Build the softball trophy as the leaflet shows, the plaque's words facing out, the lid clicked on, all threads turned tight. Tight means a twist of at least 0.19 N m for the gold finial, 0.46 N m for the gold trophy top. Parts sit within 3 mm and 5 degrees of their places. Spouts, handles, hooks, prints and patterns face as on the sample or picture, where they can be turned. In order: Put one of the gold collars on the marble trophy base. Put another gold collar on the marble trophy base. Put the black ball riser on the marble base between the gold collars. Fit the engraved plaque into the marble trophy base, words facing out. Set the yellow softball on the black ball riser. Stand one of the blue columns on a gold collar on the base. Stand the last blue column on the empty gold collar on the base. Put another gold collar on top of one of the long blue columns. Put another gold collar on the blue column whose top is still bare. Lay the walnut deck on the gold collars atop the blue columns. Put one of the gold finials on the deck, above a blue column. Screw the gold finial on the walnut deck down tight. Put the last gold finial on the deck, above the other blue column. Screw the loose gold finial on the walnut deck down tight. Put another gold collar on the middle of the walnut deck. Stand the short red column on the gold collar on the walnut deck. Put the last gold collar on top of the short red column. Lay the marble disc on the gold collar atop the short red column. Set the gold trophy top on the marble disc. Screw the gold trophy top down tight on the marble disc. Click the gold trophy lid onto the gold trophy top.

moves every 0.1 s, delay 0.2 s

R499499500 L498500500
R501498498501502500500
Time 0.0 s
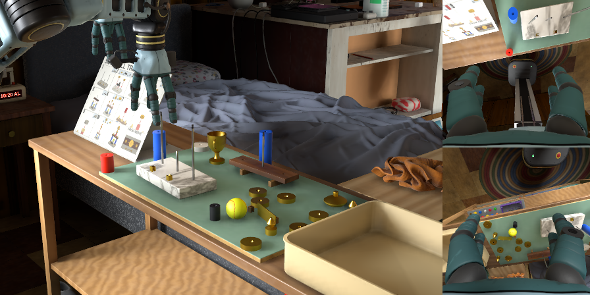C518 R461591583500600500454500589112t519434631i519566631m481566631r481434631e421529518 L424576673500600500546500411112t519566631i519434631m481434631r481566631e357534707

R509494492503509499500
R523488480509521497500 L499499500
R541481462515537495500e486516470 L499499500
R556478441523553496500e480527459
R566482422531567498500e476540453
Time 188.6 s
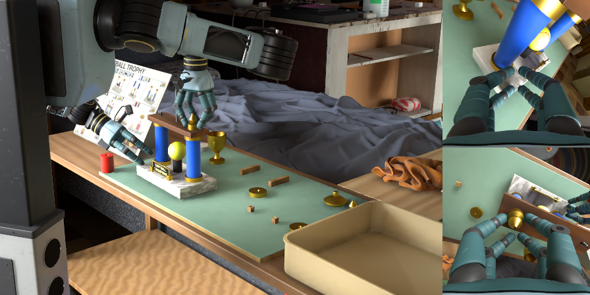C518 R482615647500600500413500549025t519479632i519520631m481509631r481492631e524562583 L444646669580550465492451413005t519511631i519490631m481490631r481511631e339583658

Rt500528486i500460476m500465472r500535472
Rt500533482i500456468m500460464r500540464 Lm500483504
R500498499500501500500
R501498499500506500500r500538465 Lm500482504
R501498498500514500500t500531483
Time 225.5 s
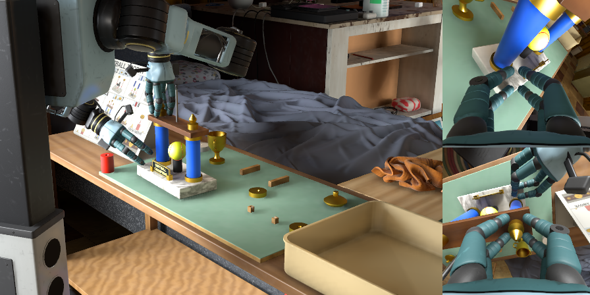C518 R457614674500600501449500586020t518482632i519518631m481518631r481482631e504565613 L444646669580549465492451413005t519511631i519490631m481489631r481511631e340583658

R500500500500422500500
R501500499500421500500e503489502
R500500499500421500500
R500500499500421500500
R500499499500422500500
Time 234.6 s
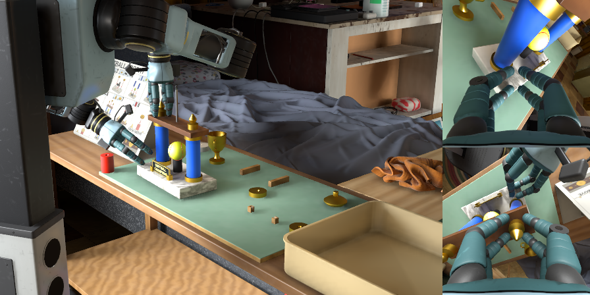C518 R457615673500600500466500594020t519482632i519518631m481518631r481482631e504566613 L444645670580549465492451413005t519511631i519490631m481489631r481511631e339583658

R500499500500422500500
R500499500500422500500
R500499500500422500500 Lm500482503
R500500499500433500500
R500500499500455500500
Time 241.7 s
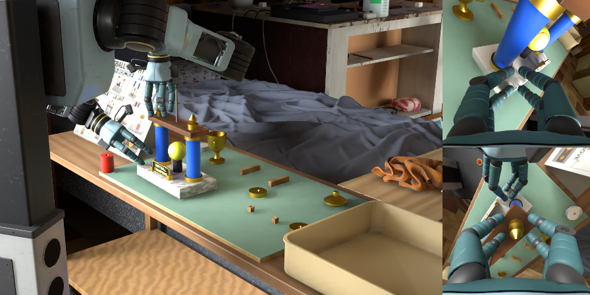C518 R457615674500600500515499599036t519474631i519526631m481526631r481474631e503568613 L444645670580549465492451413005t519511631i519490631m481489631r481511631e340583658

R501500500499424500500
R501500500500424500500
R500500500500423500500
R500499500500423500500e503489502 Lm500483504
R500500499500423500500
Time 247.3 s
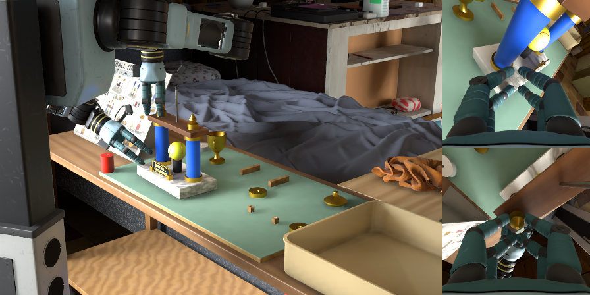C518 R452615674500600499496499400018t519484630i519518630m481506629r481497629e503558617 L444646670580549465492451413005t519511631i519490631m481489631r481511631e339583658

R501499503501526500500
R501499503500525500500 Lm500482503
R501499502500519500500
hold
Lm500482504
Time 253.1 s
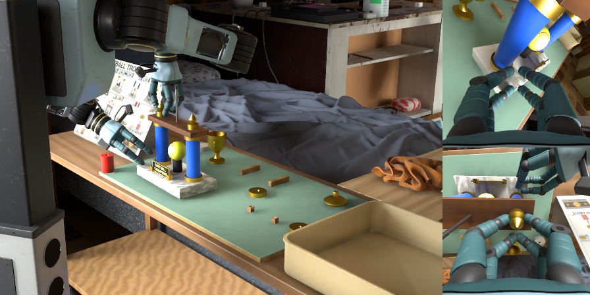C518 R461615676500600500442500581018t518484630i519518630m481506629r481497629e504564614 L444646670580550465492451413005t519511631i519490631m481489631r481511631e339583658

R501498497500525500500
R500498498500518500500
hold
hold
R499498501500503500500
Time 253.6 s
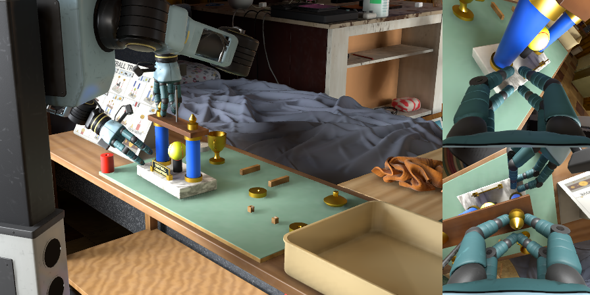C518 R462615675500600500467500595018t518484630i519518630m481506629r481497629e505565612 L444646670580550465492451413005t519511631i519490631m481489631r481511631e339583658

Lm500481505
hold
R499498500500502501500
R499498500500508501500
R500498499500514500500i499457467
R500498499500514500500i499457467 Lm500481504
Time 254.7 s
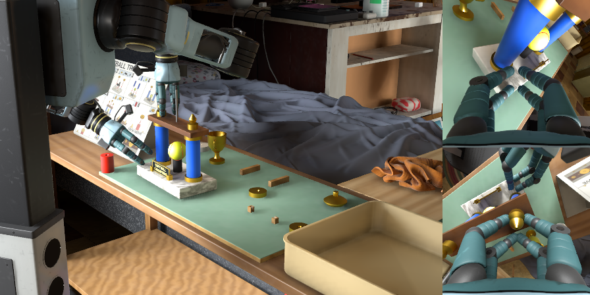C518 R462615674500600500482500598018t518484630i519518630m481506629r481497629e505566612 L444645670580550465492451413005t519511631i519490631m481489631r481511631e339583658

Rt501523489i499465478m500469477r500531475
Rt500508497i499487495m500488494r500512494
Rt500499500i500501500m500501500r500499500
Rt500497500i500503500m500503500r500497500
Rt501496500i500505500m500505500r500495500
Rt501490500i500512501m500516501r500481501
Rt501489500i500510501m500516501r500481501
Rt501493500i500504500m500513501
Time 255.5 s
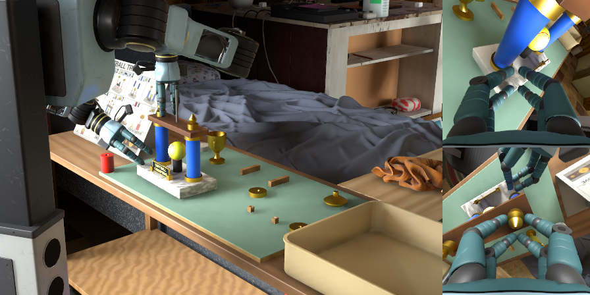C518 R462615675500600500483500599026t517479631i519521630m481509630r481493630e505566612 L444645670580549465492451413005t519511631i519490631m481489631r481511631e339583658

Rt500501500i500499500r500492500
Rm500503500
R500499499m500502500 L499503499
R500490499 L499496499m500481503
R500478499 L498488498
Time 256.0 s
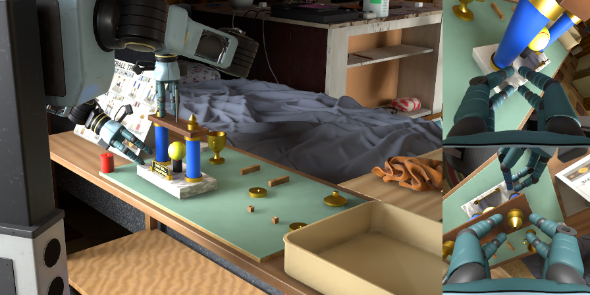C518 R461615675500600500483500599039t518472631i519527631m481525631r481475631e505566612 L444645670580549465492451413005t519511631i519490631m481489631r481511631e340583658

R500460499 L491481493
R501445497e505476505 L483475488m500487502
R506435491500499501500e512462502 L473471481m500504500
R512433482500497502500e520453494 L468470477m500514498
R523445470499495505500e530462477 L471473478m500516497
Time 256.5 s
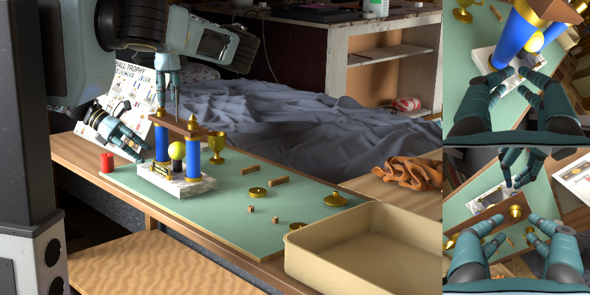C518 R462606675500600500483500599037t518473631i519527631m481526631r481474631e505562613 L442641668579550465493451413005t519511631i519490631m481472634r481511631e335581659

R532461458498493507500 L477479482
R541483449497492508500 L486487488
R546500444497491509500
R548512441497490509500
R548519440496490509500
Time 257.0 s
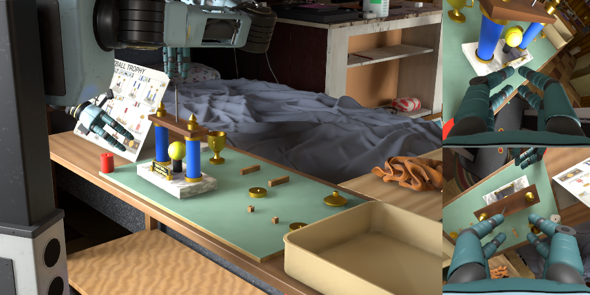C518 R470586664494600499477499597037t518473631i519527631m481526631r481474631e516550604 L432632661580550466493451413005t519511631i519490631m481488632r481511631e322574658

R548522439496489509500 L499499499
R547523439495489509500
R547524440495490509500
R547524440495490509500
R548524440495490509500
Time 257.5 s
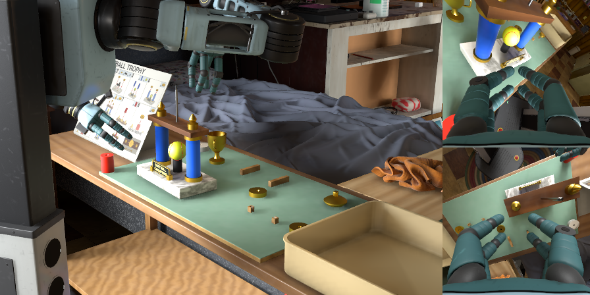C518 R488592642483598494465499593037t518473631i519527631m481526631r481474631e527551576 L432632661580550465493451413005t519511631i519490631m481488631r481511631e321574658

R548523440495490508500
R547523440495490508500
R547523440495490508500
R546523440495490508500
R546523441494489507500
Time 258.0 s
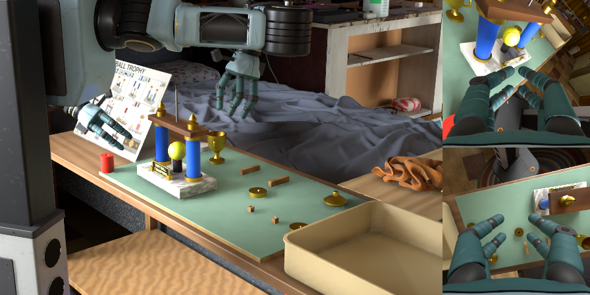C518 R506601620472595486453499588037t518473631i519527631m481526631r481474631e527544552 L432632661580550465492451413005t519511631i519490631m481488631r481511631e321574658

R546523441494489507500
R546525442494489507500
R544531444494490507500
R540539448494491506500
R535549455495492505500
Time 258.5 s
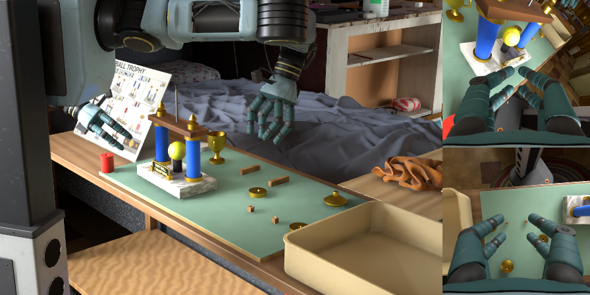C518 R524610598465590475441499581037t518473631i519527631m481526631r481474631e524537541 L432632661580550465492451413005t519511631i519490631m481488631r481511631e321574658

R528558463496493503500
R520564473497495502500
R513565481
R507557489
R502544494499499499500
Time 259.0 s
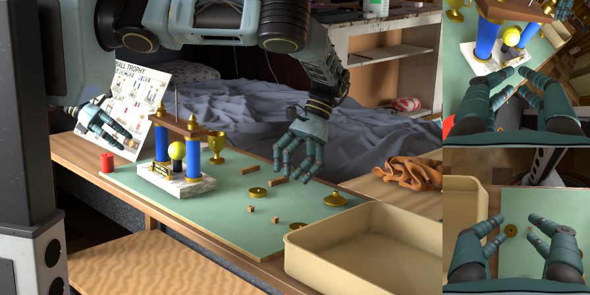C518 R537628581461586466434499575037t518473631i519527631m481526631r481474631e525540544 L432632661579550465493451413005t519511631i519490631m481488631r481511631e321574658

R499528498
hold
hold
hold
hold
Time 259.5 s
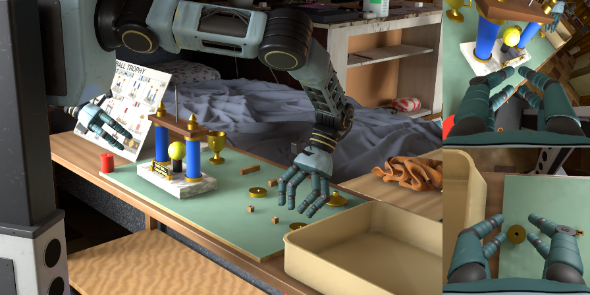C518 R539644579461585465433500574037t518473631i519527631m481526631r481474631e527548550 L432632661579550465493451413005t519511631i519490631m481488631r481511631e321574658

hold
hold
R499499499
L498500500
R498498499 L497500500
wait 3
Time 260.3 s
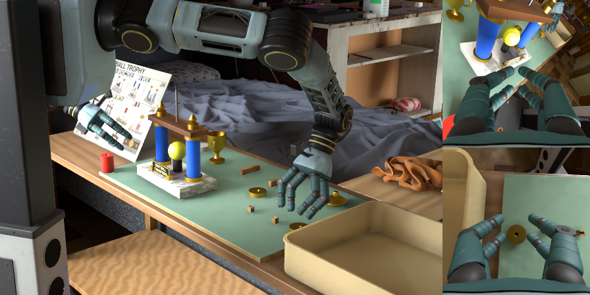C518 R539645579461585465432500574037t518473631i519527631m481526631r481474631e527548550 L432632661579550465493451413005t519511631i519490631m481488631r481511631e321574658

Rt500495500i500505500m500506500r500494500 L499499500
Rt500489500i500511500m500512500r500488500
Ri500511500
hold
hold
hold
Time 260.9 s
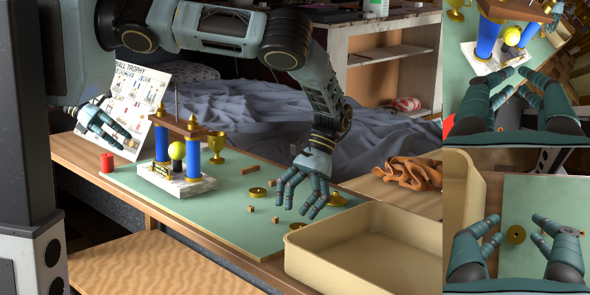C518 R539645579461585465432500574054t518465631i519534631m481535631r481465631e527548550 L431632661579550465493451413005t519511631i519490631m481488631r481511631e321574658

R499500499
R499506499
R499514499
R498520499500499500500
R498523500
R498521500
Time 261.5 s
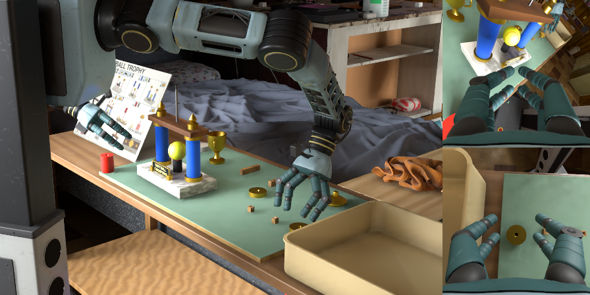C518 R539646579461585465432500574059t518463631i519538631m481538631r481462631e527549550 L431632661579550465492451413005t519511631i519490631m481488631r481511631e321574658

R499518500
R499512499
hold
R499502500501500499500
hold
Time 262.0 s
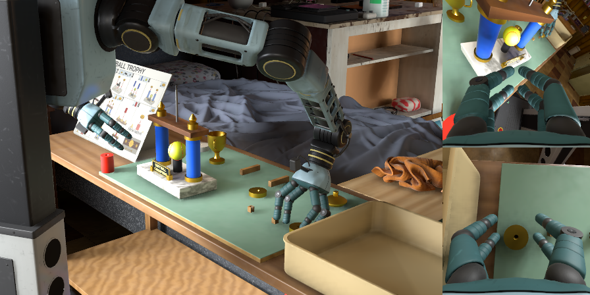C518 R538654579461585464432500573059t518463631i519538631m481538631r481462631e527554554 L431632661579550465493451413005t519511631i519490631m481488631r481511631e321574658

hold
hold
Rt500505500i500495500m500495500r500505500
Ri500489500m500490500r500511500
Rt500505500i500494500r500501500
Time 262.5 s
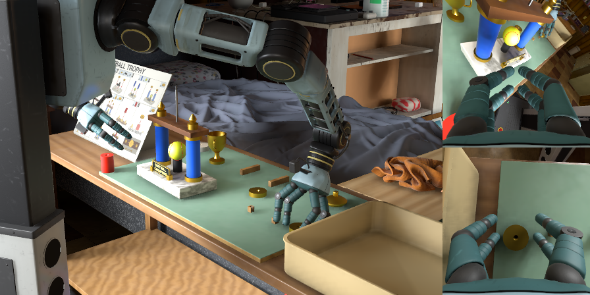C518 R538655579462585465432500573059t518463631i519538631m481538631r481462631e527554554 L431632661579550465492451413005t519511631i519490631m481488631r481511631e321574658

Rt500505500i500495500m500495500
Rt500505500i500496500m500495500
R499500499m500495500r500500499
hold
Rt501500500i500499500m500499500r500501500
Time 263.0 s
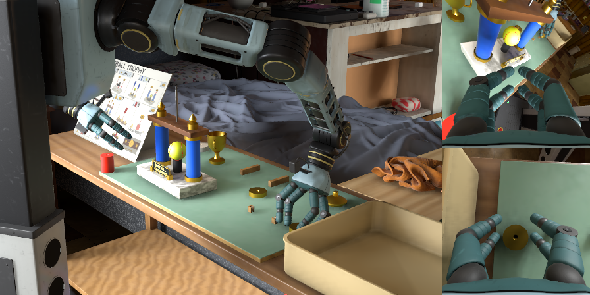C518 R538655579462585465432500573042t518471631i519529631m481533631r481462631e527554554 L431632661580550465492451413005t519511631i519490631m481488631r481511631e321574658

Rt500508499i500487497m500487498r500514499
Rt500520494i500470489m500469490r500532493
Rt500531487i500457476m500454477r500548480
Rt500493502i500511503m500503501r500505501
Ri500524508m500505501r500505500
Rm500506502r500506501
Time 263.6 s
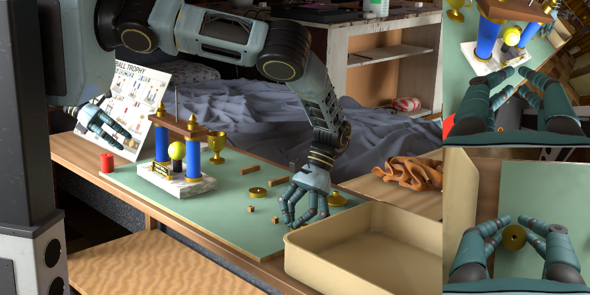C518 R539655579462586465432500573000t518490626i519503623m481523630r481468631e527554554 L431632661579550465492451413005t519511631i519490631m481488631r481511631e321574658

Rr500507500
Rr500508500
R498499500
R497492500r500508499
R497482501r500508499
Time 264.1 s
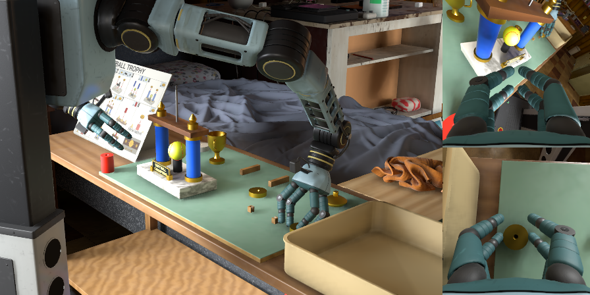C518 R539655578462586465432500573037t518473631i519526631m481528631r481470632e527554554 L431632661579550465492451413005t519511631i519490631m481488631r481511631e321574658

R492473507500502500500m500498500r500507499
R485468514500505500500
R474465526500509500500m500495499r500505499
R466462535500512501500m500494499r500504499
R460460543500515501500m500493499
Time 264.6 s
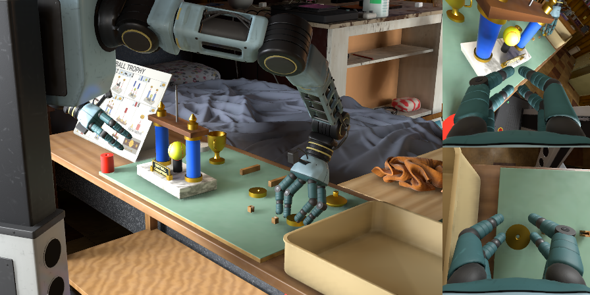C518 R537648580462586465433500574038t518473631i519527631m481532632r481474632e527550551 L431632661579550465492451413005t519511631i519490631m481488631r481511631e321574658

R456458545500516501500m500493498
R455458547500516501500m500492498
R454457547500516501500m500492498r500504498
R454457548500516501500m500492498
R454457547500516501500
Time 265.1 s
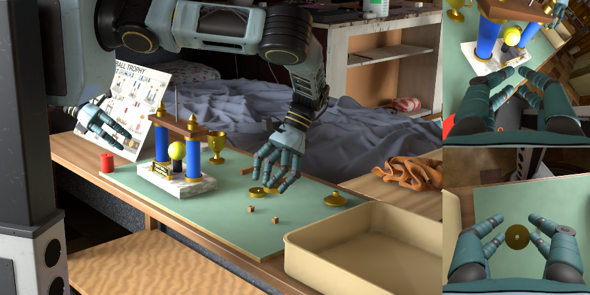C518 R523634596456586473447500585038t518473631i519527631m481530631r481473632e527546549 L431632661579550465492451413005t519511631i519490631m481488631r481511631e321574658

R454457547500516501500m500492499
R454457547500516501500m500492499
R454456548500517501500
R454456548501517501500m500492499r500507499
R454457547501517501500e504505526
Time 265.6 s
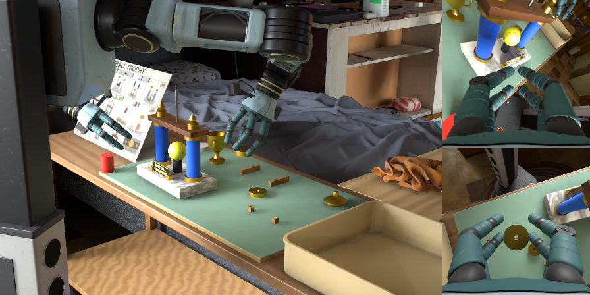C518 R506618614452586482466500594038t518473631i519527631m481528631r481471631e527546552 L431632661579550465492451413005t519511631i519490631m481488631r481511631e321574658

R454457547501516501500e503505529
R454457547500516501500m500492499r500508499e502506535
R454457547500516500500
R454457547500516500500r500509499
R454457547501516500500
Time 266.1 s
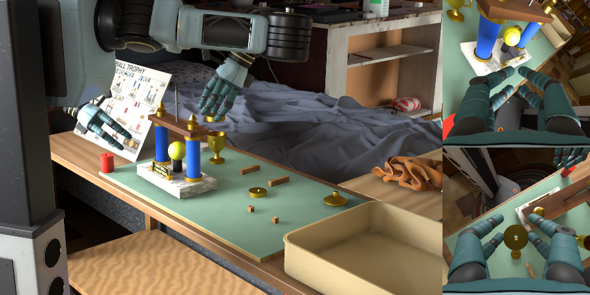C518 R489602633449586493486500599038t518473631i519527631m481528631r481471631e528549561 L431632661579550465492451413005t519511631i519490631m481488631r481511631e321574658

R456458545501516501500
R458462542501515501500r500509498
R465472535501513501500m500491498r500510498
R472485527501510501500
R481500517
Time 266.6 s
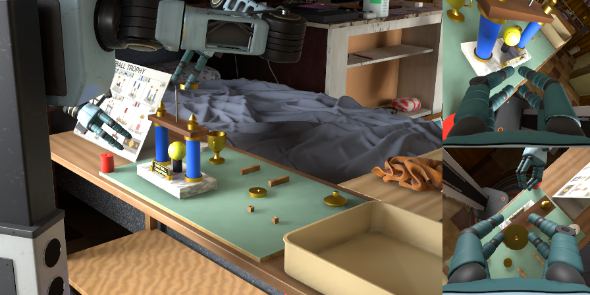C518 R472586651449586503507500600038t518473631i519527631m481528631r481471631e527551578 L431632661580550465492451413005t519511631i519490631m481488631r481511631e321574658

R489511509
R495513503500502500500r500510498
R498510501
Rr500511498
Rm500490498
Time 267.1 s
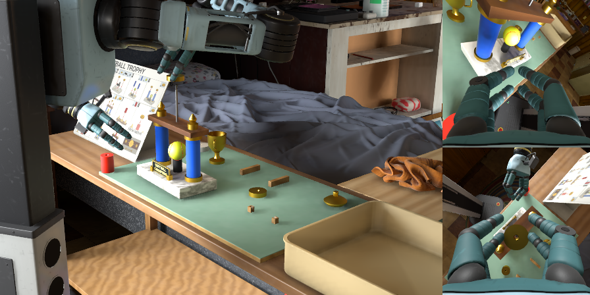C518 R465585658448585508516500599038t518473631i519527631m481528631r481471631e525552585 L431632661580550465492451413005t519511631i519490631m481488631r481511631e321574658

R500500499
Rm500490497r500511498
hold
hold
Rr500512497
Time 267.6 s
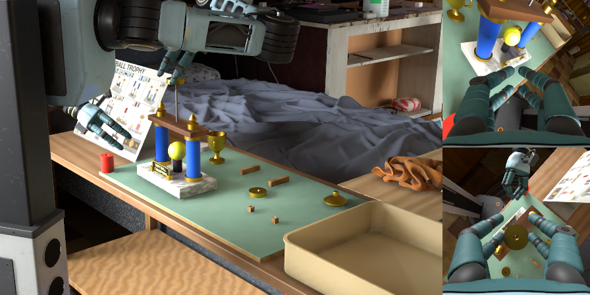C518 R465586659449585509516500599038t518473631i519527631m481528631r481472631e525553585 L431632661580550465492451413005t519511631i519490631m481488631r481511631e321574658

R500503499501500500500
R500507498502500500500m500489498
R501511498
R500515498
R500524499
R499533499m500488498e499507499
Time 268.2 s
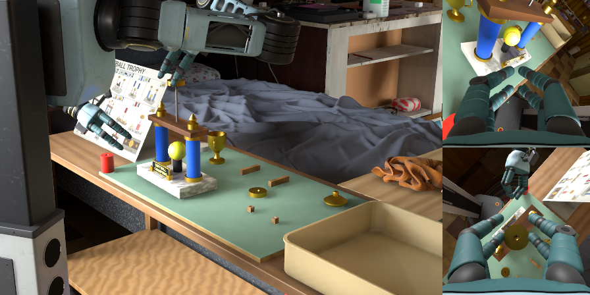C518 R465588659449585510516499599038t518473631i519527631m481528631r481472631e525553584 L431632661580550465492451413005t519511631i519490631m481488631r481511631e321574658

R499543499
R499548499r500512497
R500545499
R500538499m500487497
R500528498
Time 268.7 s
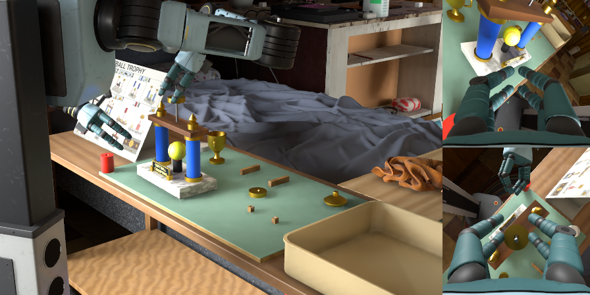C518 R465601659448585510516499599038t518473631i519527631m481528631r481472631e525556583 L431632661580550465492451413005t519511631i519490631m481488631r481511631e321574658

R499520499
Rr500513497
R499506499
Rm500487497
hold
